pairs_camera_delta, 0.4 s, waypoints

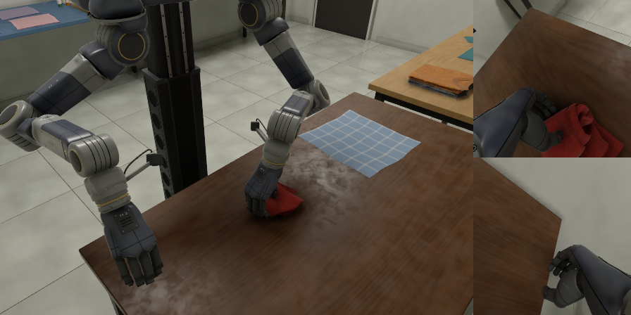R -175 210 701, 1 81 59, 59 47 -65, 28, tips 15 25 124, 21 69 125, 4 68 125, -12 69 122, -28 71 109. L 80 118 980, 32 63 71, 78 -60 19, 35, tips 15 -22 124, 21 -72 126, 4 -72 125, -12 -72 122, -27 -74 109. Base. Camera 835, -1 -81 -59

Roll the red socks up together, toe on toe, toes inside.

R: position x=+0 y=+0 z=+0 grip=+1 thumb thumb_x=+0 thumb_y=+0 thumb_z=+0 index index_x=+0 index_y=+0 index_z=+0 middle middle_x=+0 middle_y=+0 middle_z=+0 ring ring_x=+0 ring_y=+0 ring_z=+0 little little_x=-1 little_y=+0 little_z=+0 | L: position x=+0 y=+6 z=+7 rotation rx=+0.2 ry=+0.4 rz=+0.4 grip=+1 thumb thumb_x=+0 thumb_y=+0 thumb_z=+0 index index_x=+0 index_y=+0 index_z=+0 middle middle_x=+0 middle_y=+0 middle_z=+0 ring ring_x=+0 ring_y=+0 ring_z=+0 little little_x=+0 little_y=+0 little_z=+0 | base forward=+0 left=+0 turn_left=+0.0
